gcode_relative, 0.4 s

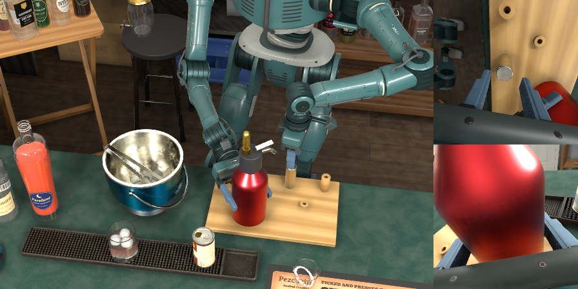R 586 110 83, 66 71 -26, 73 -68 0, 90. L 445 178 126, 0 -1 -100, 100 1 0, 44. Base. Camera 1748 482 1467, -67 -27 -70, -36 93 -1

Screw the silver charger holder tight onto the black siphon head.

T1 G91 G1 X0.0 Y0.0 Z0.0 A0.0 B0.0 C0.0 S84.3
T2 G91 G1 X-0.7 Y-1.3 Z-15.3
